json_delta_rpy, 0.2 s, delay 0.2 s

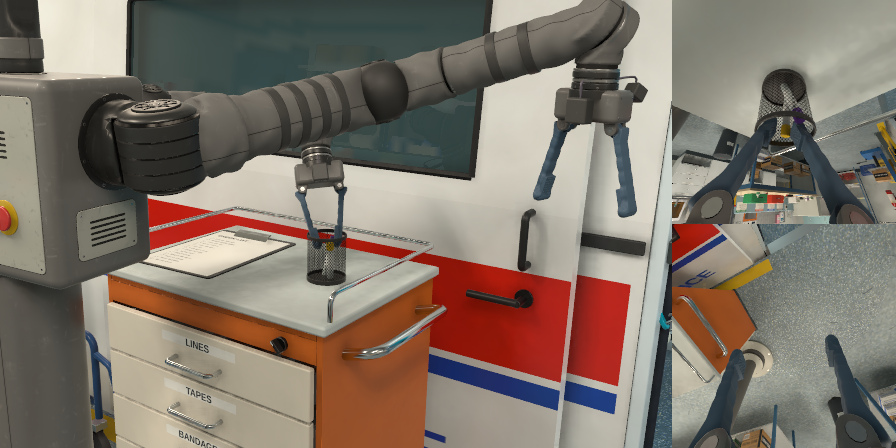R 412 -716 1134, 0 0 -100, -35 -94 0, 124. L 538 -212 967, -34 -35 -87, 57 -82 10, 23. Camera -664 -887 1351, 85 46 -25, 48 -88 2

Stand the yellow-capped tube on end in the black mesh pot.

{"left": {"grip": 0.16}}
